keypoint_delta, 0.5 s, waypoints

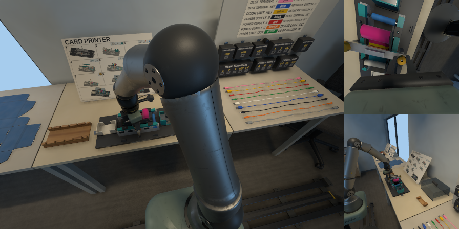R -167 563 397, 0 100 0, 51 0 -86, 23. Base. Head -11 50. Camera 671, 0 77 64, 100 0 0

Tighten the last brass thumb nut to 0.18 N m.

R500499500530500482470500518 B500500500
